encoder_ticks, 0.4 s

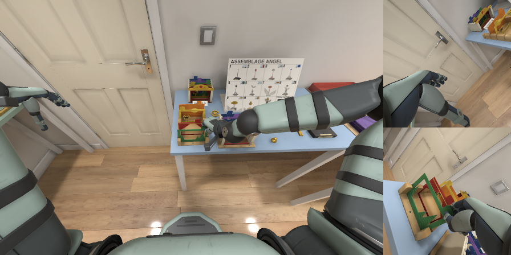R joints 137 27 44 130 34 28 -22, 485 -84 903, 21 4 -98, 90 37 21, 0, tips 18 53 94, 18 62 107, 3 56 107, -8 27 57. L joints 155 -9 -73 106 -70 -23 -7, 421 400 1090, 0 0 -100, -100 0 0, 81, tips 13 10 103, 18 -89 104, 3 -89 105, -11 -90 102. Torso joints 633. Base. Camera 131 -2 1362, 64 -2 -77, -3 -100 0
3603,2359,2548,3523,2440,2367,1799,0,18,53,94,18,62,107,3,56,107,-8,27,57,3816,1948,1217,3257,1249,1781,1964,81,13,10,103,18,-89,104,3,-89,105,-11,-90,102,633,0,0,2048

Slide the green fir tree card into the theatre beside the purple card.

3617,2360,2552,3523,2446,2352,1805,0,19,65,84,18,55,106,3,51,105,-7,27,57,3817,1948,1217,3257,1249,1781,1964,81,13,10,103,18,-89,104,3,-89,105,-11,-90,102,633,0,0,2048
